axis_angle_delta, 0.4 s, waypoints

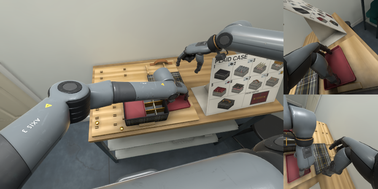R 529 -329 212, 1 1 -100, 76 66 2, 49, tips 17 2 123, 28 90 125, 6 44 75, -13 40 67. L 464 -290 38, 1 0 -100, -13 99 0, 62, tips 16 9 123, 28 -95 126, 6 -44 75, -13 -40 67. Base. Head -13 55. Camera 120 -16 649, 56 -13 -82, -22 -98 0

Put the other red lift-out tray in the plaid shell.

right position: 0.0 0.1 0.0; gripper: 4.9; thumb: 0.0 0.0 0.0; index: 0.0 -0.1 -0.1; middle: 0.0 0.0 0.0; ring: 0.0 0.0 0.0
left position: 0.0 0.1 0.0; rotation: 0.99 0.10 0.06 0.1; gripper: 7.7; thumb: -0.1 0.7 -0.2; index: 0.1 -1.5 -0.5; middle: 0.0 0.0 0.0; ring: 0.0 0.0 0.0
base: 0.0 0.0 0.0
head: 0.1 0.0
